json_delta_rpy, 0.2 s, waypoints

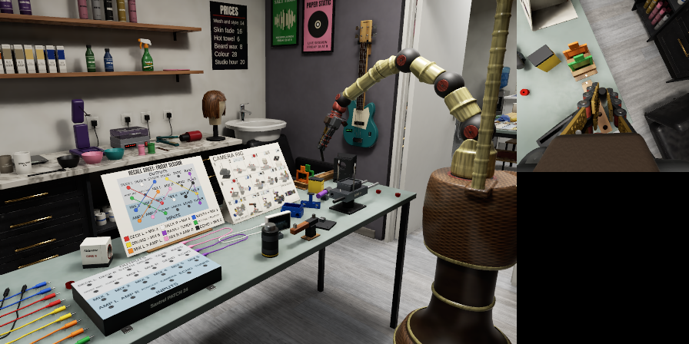R 803 -65 197, 28 32 -91, 88 -45 11, 13. Base. Camera -265 1743 629, 62 -74 -27, -77 -64 -1

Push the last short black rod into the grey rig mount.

{"arm": {"position": {"x": -13.4, "y": 48.4, "z": 2.3}, "rotation": {"roll": -6.9, "pitch": 0.8, "yaw": 1.0}, "grip": 0.05}}
